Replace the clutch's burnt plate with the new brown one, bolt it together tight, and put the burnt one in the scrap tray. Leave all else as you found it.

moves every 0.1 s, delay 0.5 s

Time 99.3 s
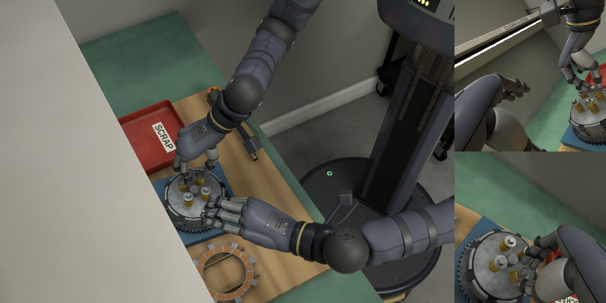C556 R485752410501600499402500479017t515530625i523562625m506563625r490540565l478540559e530732489 L504734371444579526571562467096t515512623i521394624m504394625r487393622l472396602e621712373

R499501500501443500500i500498499
R500501501500439500500t500508498r500500497l501500497
R500502500500438500500t499509498r500500497l501501498
R500502500500438500500
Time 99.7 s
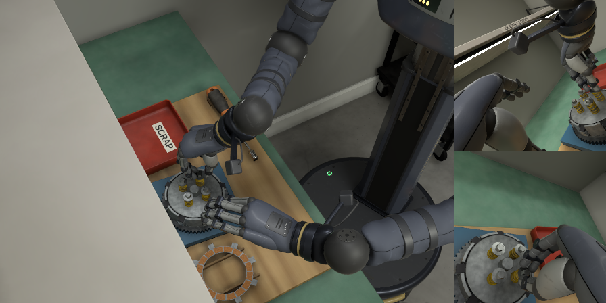C556 R485752409499600499401500513009t514534625i523557625m506559625r490540566l479539559e533731479 L504734371444578526571562467096t515512623i521394624m504394625r487393622l472396602e621711373

R499502500500439499500r500501498l500501498
R499502500500441499500t499506498
R500502499500443499500
R500502499499443500500e467467483
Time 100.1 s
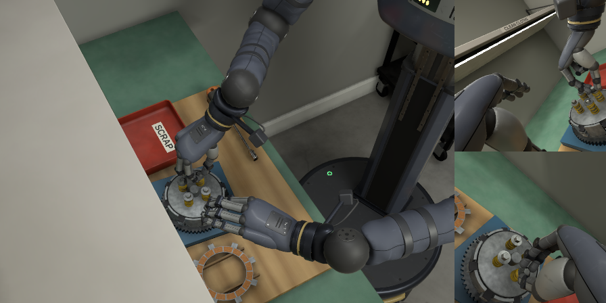C556 R485752410500600500419500442007t516536624i524557624m506559625r490540563l479539556e522728499 L504734371444578526571562467096t515512623i521394624m504394625r487393622l472396602e621711373

R499502500499442500500
R499502500500440499500
R500502499500441499500t500507498i499498500r499501501l500500501
R500501499500452499500
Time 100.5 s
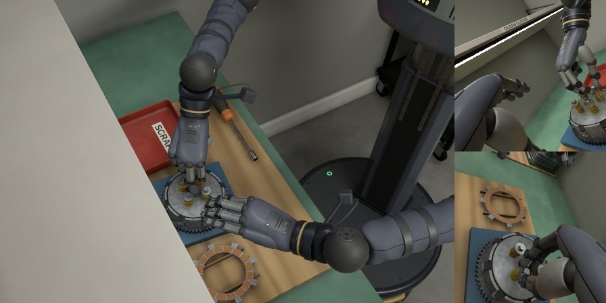C556 R485752410500600501493501400007t516536624i524557624m506559625r491541560l479540554e506715509 L504734371444579526571562467096t515512623i521394624m504394625r487393622l472396602e621711373

R500501500500466499500
R500501500500482500500
Rt499509497i500497499m500495498r500500499l500500499
hold
